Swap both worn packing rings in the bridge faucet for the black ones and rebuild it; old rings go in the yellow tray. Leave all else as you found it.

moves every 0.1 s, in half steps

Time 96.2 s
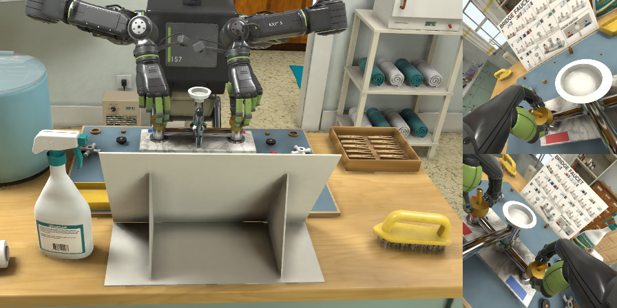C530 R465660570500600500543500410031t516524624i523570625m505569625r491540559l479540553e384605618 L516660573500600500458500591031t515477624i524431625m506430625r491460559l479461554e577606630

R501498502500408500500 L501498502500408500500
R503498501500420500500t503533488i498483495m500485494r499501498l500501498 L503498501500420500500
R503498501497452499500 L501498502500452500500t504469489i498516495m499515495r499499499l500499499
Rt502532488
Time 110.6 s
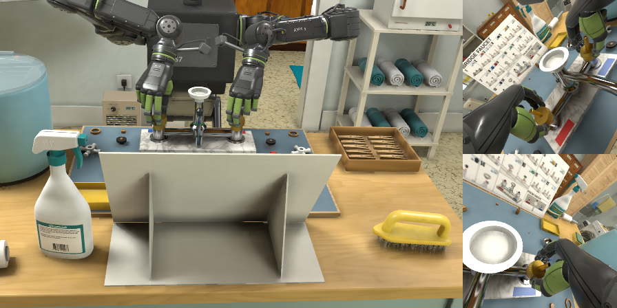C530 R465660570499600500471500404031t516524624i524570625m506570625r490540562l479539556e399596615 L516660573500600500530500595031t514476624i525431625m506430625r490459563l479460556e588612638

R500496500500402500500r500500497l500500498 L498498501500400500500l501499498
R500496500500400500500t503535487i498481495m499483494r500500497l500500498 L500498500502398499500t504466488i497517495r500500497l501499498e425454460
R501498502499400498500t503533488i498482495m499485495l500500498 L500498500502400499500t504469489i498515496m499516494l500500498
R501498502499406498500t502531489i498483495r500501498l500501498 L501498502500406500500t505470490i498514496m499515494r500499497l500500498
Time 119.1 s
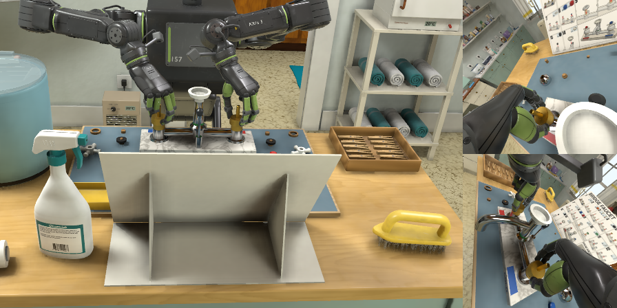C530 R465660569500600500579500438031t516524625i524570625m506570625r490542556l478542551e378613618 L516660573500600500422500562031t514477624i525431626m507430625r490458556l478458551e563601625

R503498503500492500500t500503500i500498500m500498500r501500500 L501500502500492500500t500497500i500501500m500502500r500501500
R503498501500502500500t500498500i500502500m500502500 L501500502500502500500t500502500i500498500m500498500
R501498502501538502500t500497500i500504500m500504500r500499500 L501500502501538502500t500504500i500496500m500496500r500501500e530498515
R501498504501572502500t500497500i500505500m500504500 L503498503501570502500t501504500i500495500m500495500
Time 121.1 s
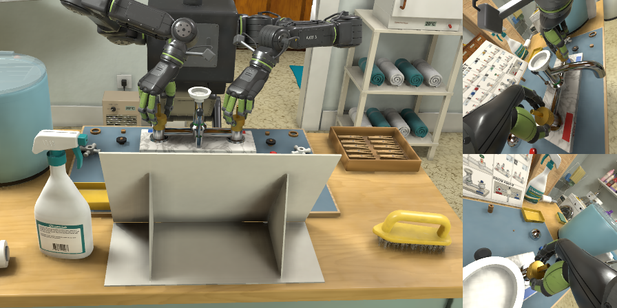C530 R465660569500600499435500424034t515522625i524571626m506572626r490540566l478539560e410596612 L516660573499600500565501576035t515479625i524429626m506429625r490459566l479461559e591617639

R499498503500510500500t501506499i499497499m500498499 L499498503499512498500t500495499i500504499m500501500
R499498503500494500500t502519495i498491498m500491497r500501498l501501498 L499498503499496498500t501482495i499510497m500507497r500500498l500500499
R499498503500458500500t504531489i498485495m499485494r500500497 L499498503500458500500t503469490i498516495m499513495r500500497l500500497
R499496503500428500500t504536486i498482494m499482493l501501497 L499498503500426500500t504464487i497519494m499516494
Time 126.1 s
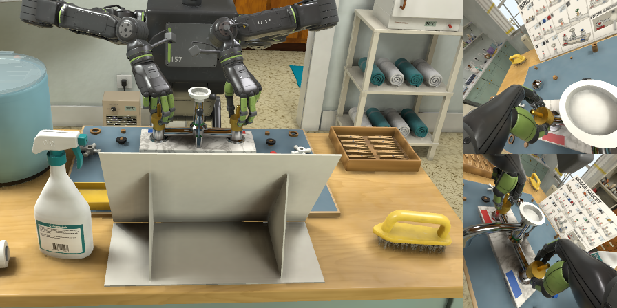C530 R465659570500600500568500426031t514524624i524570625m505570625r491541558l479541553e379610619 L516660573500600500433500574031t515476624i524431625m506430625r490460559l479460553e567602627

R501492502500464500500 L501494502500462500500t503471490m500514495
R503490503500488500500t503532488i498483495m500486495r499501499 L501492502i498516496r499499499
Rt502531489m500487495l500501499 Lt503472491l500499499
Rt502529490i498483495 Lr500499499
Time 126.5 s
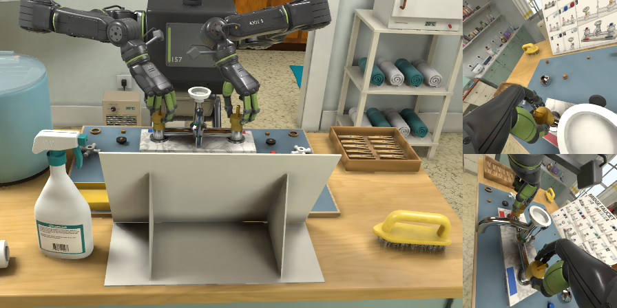C530 R465658570500600500579500439031t515524624i524570625m505570625r490541556l478541551e378613618 L516659573500600499422500562031t515476624i524431626m506430625r490459557l478458552e563601625

Rt502530490r500502499 Lr500498499
L501498502
hold
hold
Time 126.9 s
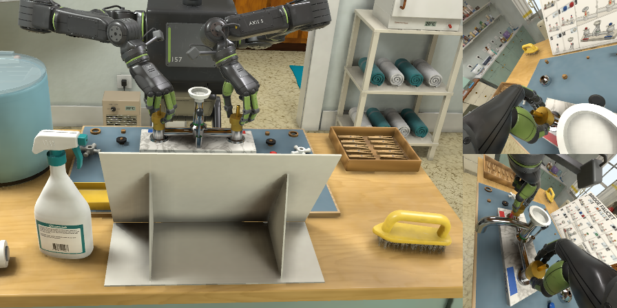C530 R465659570500600500579500439031t515524624i524570625m505570625r490543556l478542551e378613618 L515659573500600500422500562031t515476624i524431626m506430625r490457556l478458551e563601625

hold
R501492502 L501492504
R501486504 L501488504
R501482504 L501482502e496486506
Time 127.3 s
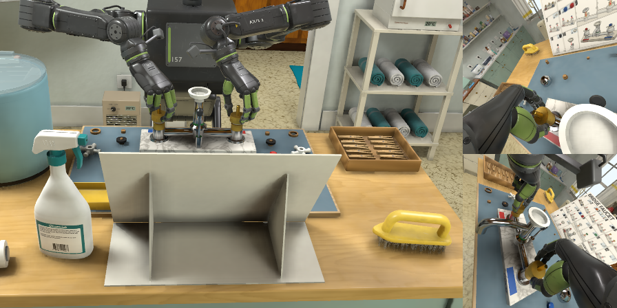C530 R465657570500600500579500439031t514524624i524570625m505570625r490543556l478542551e378613619 L516657573500600500422500562031t515476624i524431626m506430625r490457556l478458551e563601625

R501478502498502501500 L501476502500502500500
R501466502500506500500 L501466502500516500500
R501456502500510500500e506474506 L503458503500530500500
R503446503500516500500e510464509 L503446503500536500500
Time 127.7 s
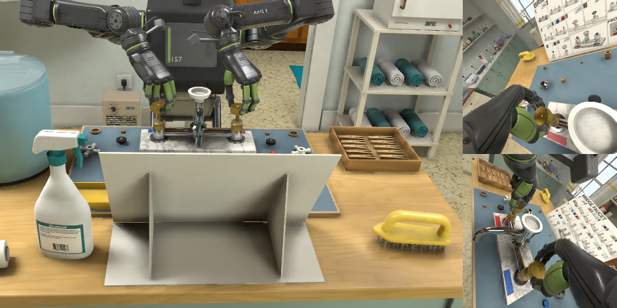C530 R465651570500600500576500435031t514524624i524570625m505570625r490543556l478542551e378609620 L516651573500600500429500571031t515476624i524431626m506430625r490457556l478458551e565598628

R502442499500522500500 L503442501500538500500
R495452480500526500500 L506452487500540500500
R489472455500526500500 L515472470500540500500
R485500433501526502500 L522494448500538500500
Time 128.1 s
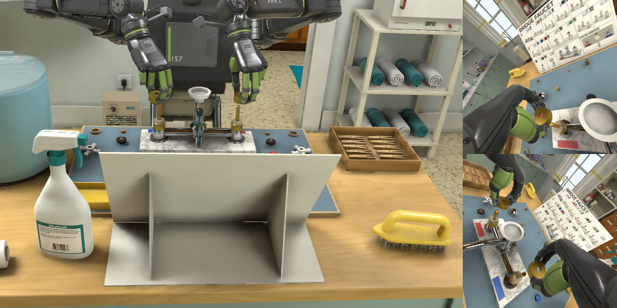C530 R463642563500600500562500421031t514524624i524570625m505570625r490543556l478542551e382603620 L518642569500600500456500590031t515476624i524431626m506430625r490457556l478458551e571597632

R483524421501526502500 L527512436498538501500
R483542421498524501500 L529526435498538501500
R484552429498524501500 L529534442498538501500e524538496
R485564444498526501500 L524544447498538501500
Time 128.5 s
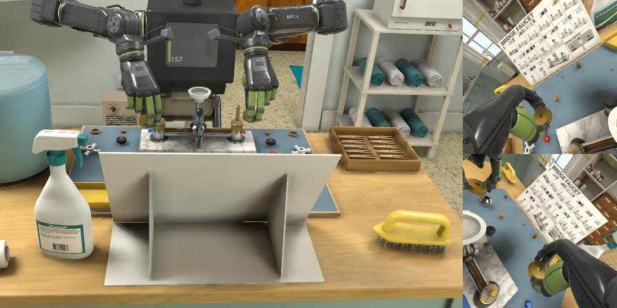C530 R460652546499600501546501411031t514524624i524570625m505570625r490543556l478542551e387607615 L524648555500600500483500598031t515476624i524431626m506430625r490457556l478458551e577605631

R489574455498524501500e519520481 L520552453498540501500
R492576471497520499500 L517562463498540501500
R497572484497514499500 L513566470498538501500
R499566496 L509564482498538501500
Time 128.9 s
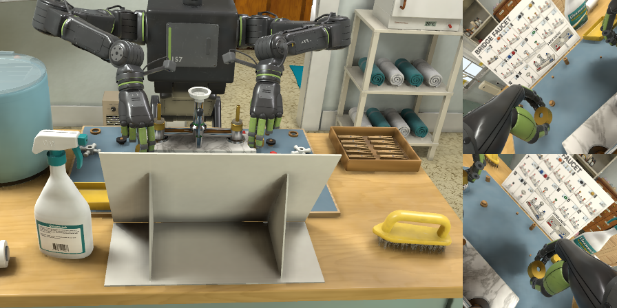C530 R459666541500600500535500406031t514524624i524570625m505570625r490543556l478542551e390612611 L527660547500600500508500600031t515476624i524431626m506430625r490457556l478458551e581615629

R499560503500502500500 L504558492500536500500t503473491i498515495m499513495
R499544504 L500556500500522500500
R499528503 L501556502e503522497
R499512503 L499546503t504471490i498516495m500514495
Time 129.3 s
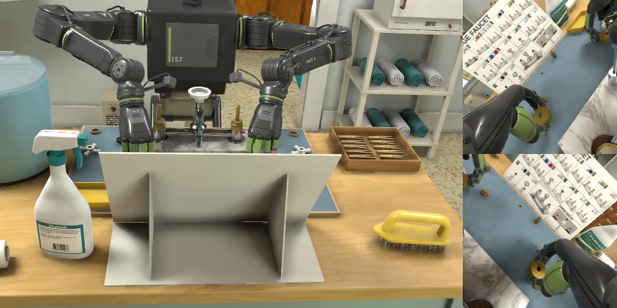C530 R459677541500600500534500406031t514524624i524570625m505570625r490543556l478542551e390616610 L528673546500600500525500597031t515477624i524431625m506430625r490457556l478458551e583623629

L499528503t504468489i498517495m500515494
L499512503
L501502502i497517495
hold
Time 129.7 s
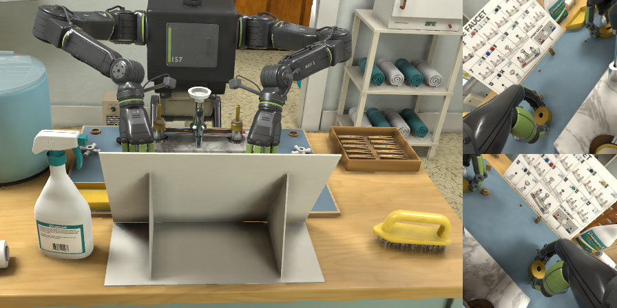C530 R459677541500600500534500406031t514524624i524570625m505570625r490543556l478542551e390616610 L528678546500600500525500597031t515477624i525431625m506430625r490457556l478458551e583624628

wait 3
L499496503
hold
hold
Rt501516496i499491498m501493498 L499496503t501483496i499509498m500508498
R500494500t500501500i500499500m500499500 L499492503t499500500i500501500m500501500
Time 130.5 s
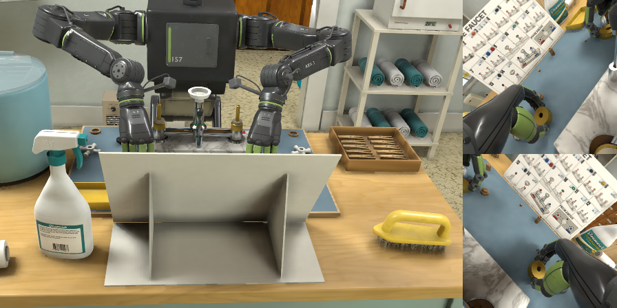C530 R459677541500600500534500406032t514524625i524570625m506570625r490543556l478542551e390616610 L528677546500600500525500597032t515477624i524431626m506430625r490457556l478458551e583624628

R500486500t500498500i500502500m500502500 L499486503t500502500i500498500m500498500
R501476502t500496500i500505500m499504500 L501478502t500504500i500496500m500496500
R499466504t500490500i500511500m500511500r500499502l500499501 L501466502t501509500i500490500m500489500r500501502l500501501
R499456504t501490500i499509500r500496503l501498505 L503454503i500491500r500503503l501502505
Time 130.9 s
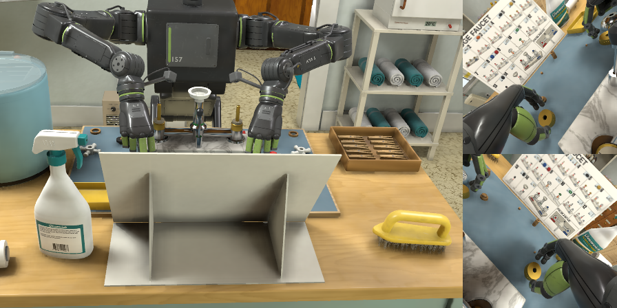C530 R459672541500600500534500406046t514517625i524578626m505578626r490542557l478542551e390615610 L528672546500600500525500597045t515484625i524424626m506423625r490458557l478458551e583623629

R499442504t501494500i499504500m501505500r500499505l500498504 L511442507t500505500m500495500r500502506l500502503
R501432510500498500500t501499500m501500500r500499504l501498506e504466511 L525434512i500498500r500501504l501502506
R507422525500496500500r500501505e499464515 L553438524t500499500
R510416541500494500500t500501500r500499505l501499504e494464519 L577448535r500500502l501501504
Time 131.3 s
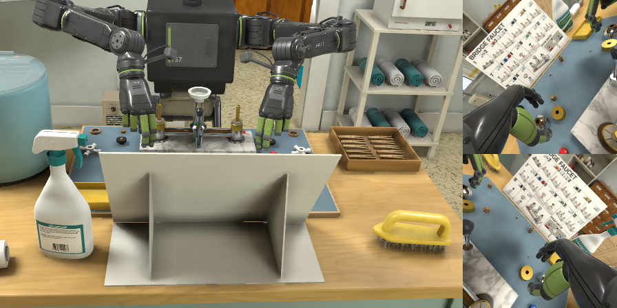C530 R460657544500600500536500407051t515513625i523580626m506580626r490541563l479539558e390608613 L536659549500600500525500597051t515487625i524420626m506420625r490459562l479461558e586619633

R513418555500494500500r500499504l500500502 L592464540r500500502l500500502
R515428567500494500500r500500502 L590482541r500500502
R518444578500494500500t500501500r500500501 L573496534r500500502l500500501e540510550
R518458583500494500500 L551506525r500500502e527508535
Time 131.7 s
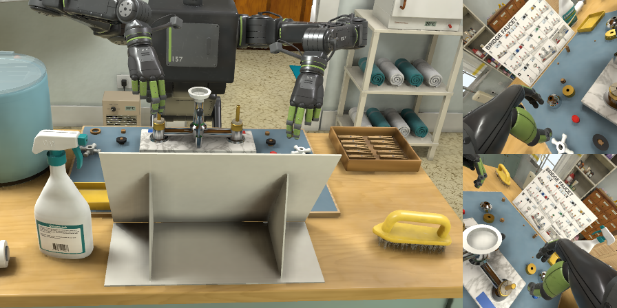C530 R463644559500600499540499408051t515514625i523580626m506580626r490540565l478539559e386601619 L553657557500600500525500597051t515486625i524420626m506420625r490460564l478461559e597620645

R516482577 L525504512r500500502e512504517
R511508564502496499500
R506544536502494499500
R502570512
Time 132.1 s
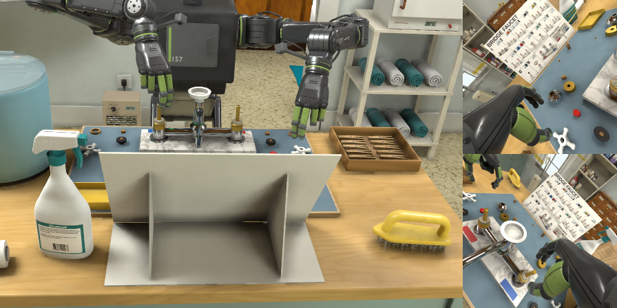C530 R465646569500600499543499410050t515514625i523580626m506580626r490540566l478539559e383600621 L555657558500600500525500597051t515486625i524420626m506420625r490460566l479461560e598620647

R498572501e498522488
R498558501
R499540503
R499526503
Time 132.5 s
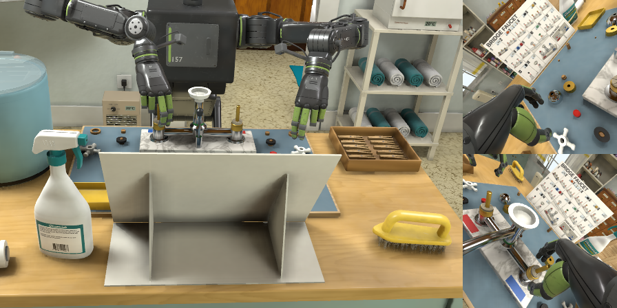C530 R465660570500600500543500410050t515514625i523580626m506580626r490540566l478539559e383604619 L555657558500600500525500597051t515486625i524420626m506420625r490460566l479461560e598620647

R499512503
hold
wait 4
R496496501
hold
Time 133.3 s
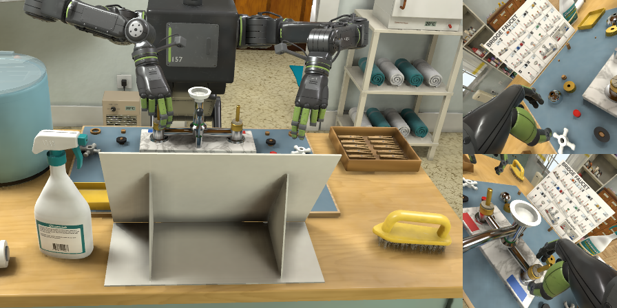C530 R465661570500600500543500410050t515514625i523580626m506580626r490540566l478539559e382605619 L555657558500600500525500597051t515486625i524420626m506420625r490460566l479461560e598620647

hold
hold
Rt500512500i500488500m500488500
R497500503
Rt500512500i500488500m500487500
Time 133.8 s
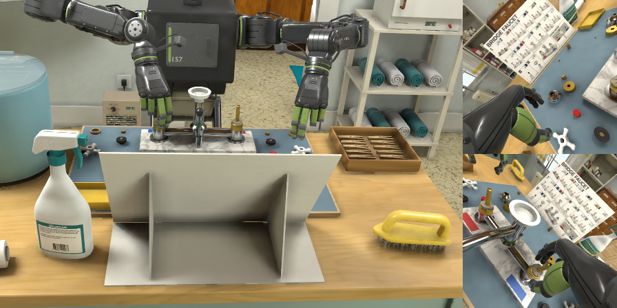C530 R465661570500600500543500410034t515522625i524571626m506571626r490540566l478539559e382605619 L555657558500600500525500597051t515486625i524420626m506420625r490460566l479461560e598620647

Rt500511500i500494500
Rt500504500i500494500m500494500
Rt500501499i500498499m500498499
Rt500507498i500496499m500495498r500500499
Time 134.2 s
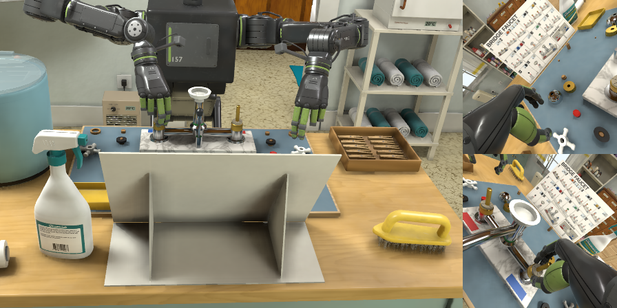C530 R465661570500600500543500410024t515527625i524565626m506566626r490540566l478539559e382605619 L555657558500600500525500597051t515486625i524420626m506420625r490460566l479461560e598620647

Rt501508498r500500498l500500498
R499492503t501509498i499495499m500494498
R499488503r500501498
R499490503
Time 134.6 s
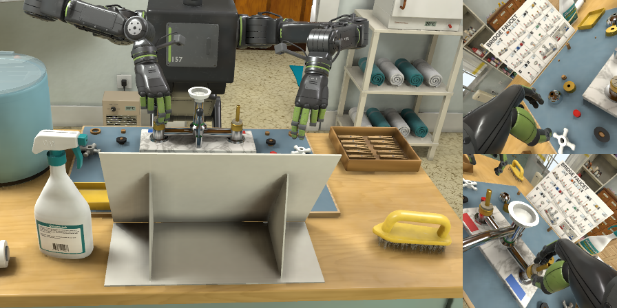C530 R465660570500600500543500410020t516529624i524564625m507564625r490541563l478539557e382604619 L555657558500600500525500597051t515486625i524420626m506420625r490460566l479461560e598620647

Rt500508498i499495499m500494498r500501499l501501499 L499498503
Rt500510497r500500499
Rt500511497i499494498m499494498r500500498l501501498
Rt501512497
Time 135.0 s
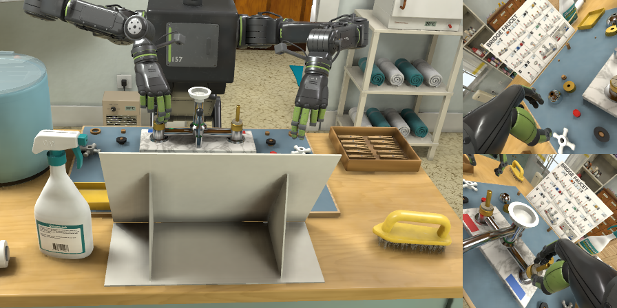C530 R465660570500600500543500410019t515530624i523563625m506564625r490541562l479540556e382604619 L555657558500600500525500597051t515486625i524420626m506420625r490460566l479461560e598620647

R500496500t501513497i499493498m500493498
R500490500t501514496r500500499l500500499
R497480499t501516495i499492498m500492497r499501498l500500499
R498468501
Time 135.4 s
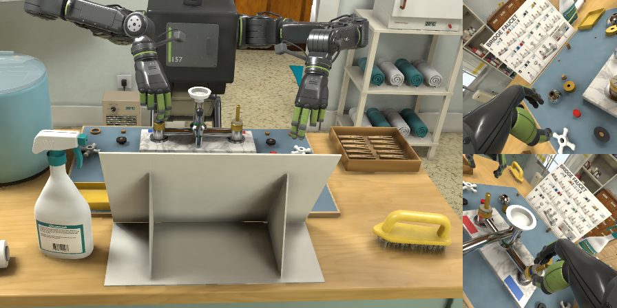C530 R465658569500600500543500410019t515530624i524563625m506564625r490541560l479540555e382604620 L555657558500600500525500597051t515486625i524420626m506420625r490460566l479461560e598621647

R499456503t501517494i499491497m499491496l500500499
R499440503500502500500t501518494i498490497m500490496r500500498l500501498
R497430497500506500500t501519494r500501498
R483446470501510502500t502520494i498490497m500490496e512478504
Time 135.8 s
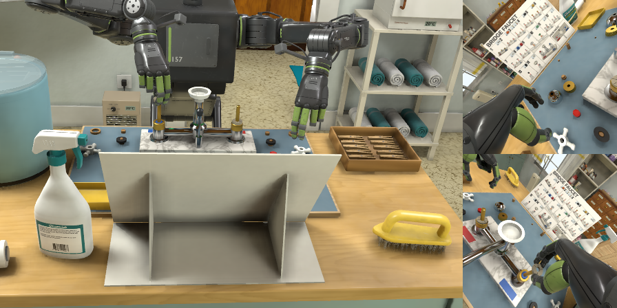C530 R465646569500600500541500409018t515530624i524563625m506563625r490542558l478541553e383600621 L555657558500600500525500597051t515486625i524420626m506420625r490460566l479461560e598620647

R470468438500512500500t502521493i498489497m500489496r500501499l500500499e513492495
R460494414500512500500t502522492i498488496m500489495r500500499
R454512404500512500500r500500498l500500499
R453524400500514500500t502520493i498489496
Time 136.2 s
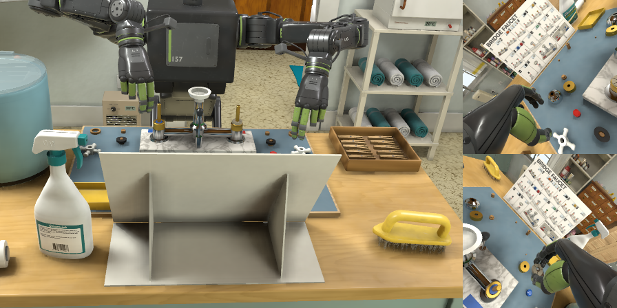C530 R456644549500600501532501405017t515531624i524563625m506563625r490542557l478541552e386601619 L555657558500600500525500597051t515486625i524420626m506420625r490460566l479461560e598620647

R454528402498514501500m499490496r500501499
R454534404498514501500
R454540404498514501500
R457548405498514501500
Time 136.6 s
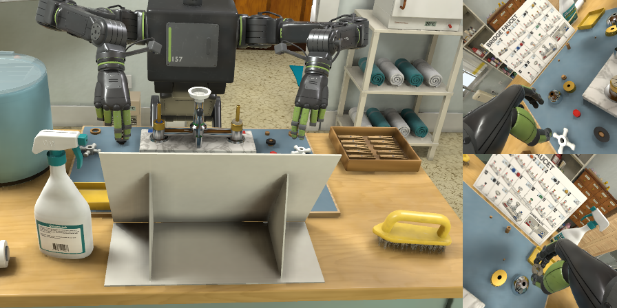C530 R447652528500600501522501402017t515530624i524563625m505563625r490543556l478541551e392608612 L555657558500600500525500597051t515486625i524420626m506420625r490460566l479461560e598620647

R458552409497514499500
R460554414497514499500
R465554423496512501500
R474546443496510501500
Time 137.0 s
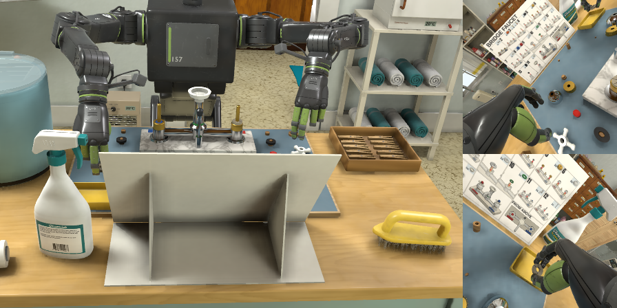C530 R439664510500600501513501401017t515531624i524563625m505563625r490543556l478541551e403618604 L555657558500600500525500597051t515486625i524420626m506420625r490460566l479461560e598620647

R483532463498508501500
R490514484
R497502497
hold
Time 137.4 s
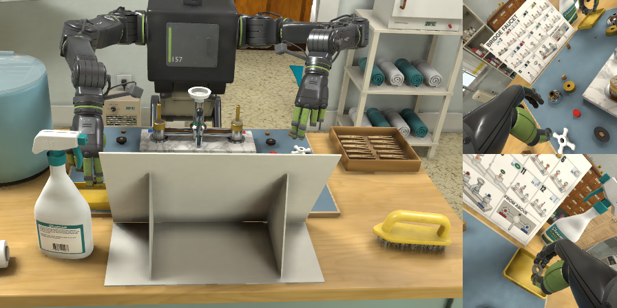C530 R438667506500600500510500401017t515531624i524563625m505563625r490543556l478541551e409622602 L555657558500600500525500597051t515486625i524420626m506420625r490460566l479461560e598620647

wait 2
Rt501520493m501490496l500501499
R498508501
R496526499
R495536498
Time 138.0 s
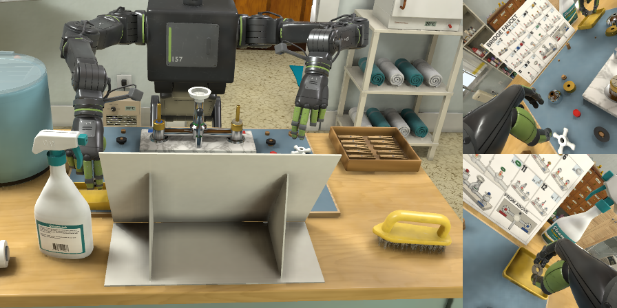C530 R438670506500600500510500401018t515530624i524563625m506563625r490543556l478542551e409624602 L555657558500600500525500597051t515486625i524420626m506420625r490460566l479461560e598620647

R496536499
R498526501
R497516503
R499508503
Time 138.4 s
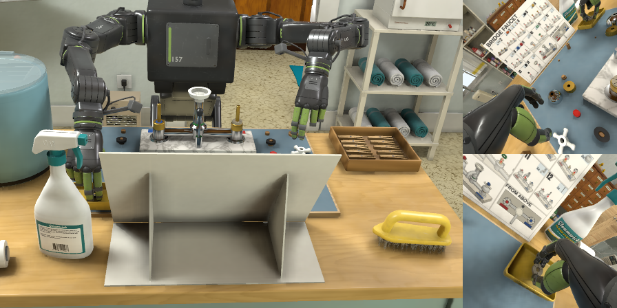C530 R437676505500600500510500401018t515530624i524563625m506563625r490543556l478542551e408627601 L555657558500600500525500597051t515486625i524420626m506420625r490460566l479461560e598620647

R499504503
hold
hold
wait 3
R499498504
